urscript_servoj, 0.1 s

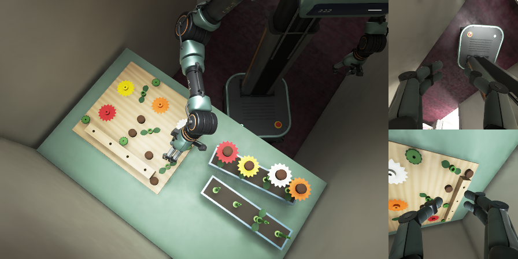R joints -4 38 101 9 -88 27, 436 -523 163, 16 -46 -87, 91 -27 31, 40, tips 0 -29 146, 12 29 147, -12 28 146. L joints -59 3 114 0 -55 93, 54 254 -12, 0 3 -100, 1 -100 -3, 39, tips 0 29 145, 12 -28 147, -12 -28 147. Torso joints 908. Base. Camera 628 -448 1168, -25 1 -97, 2 100 1
servoj([-0.0718, 0.6592, 1.7699, 0.1594, -1.5417, 0.4652]) # right
rq_move(173) # right
set_thumb([0.000, -0.029, 0.146]) # right
set_index([0.012, 0.029, 0.147]) # right
set_middle([-0.012, 0.028, 0.146]) # right
servoj([-1.0240, 0.0451, 1.9859, -0.0050, -0.9589, 1.6235]) # left
rq_move(175) # left
set_thumb([0.000, 0.029, 0.145]) # left
set_index([0.012, -0.028, 0.147]) # left
set_middle([-0.012, -0.028, 0.147]) # left
set_torso([0.908])
set_base([0.000, 0.000, 0.0000])

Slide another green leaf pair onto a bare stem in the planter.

servoj([-0.1244, 0.7118, 1.6729, 0.1933, -1.4780, 0.5394]) # right
rq_move(174) # right
set_middle([-0.012, 0.027, 0.146]) # right
servoj([-1.0242, 0.0442, 1.9861, -0.0063, -0.9588, 1.6235]) # left
set_thumb([0.000, 0.029, 0.146]) # left
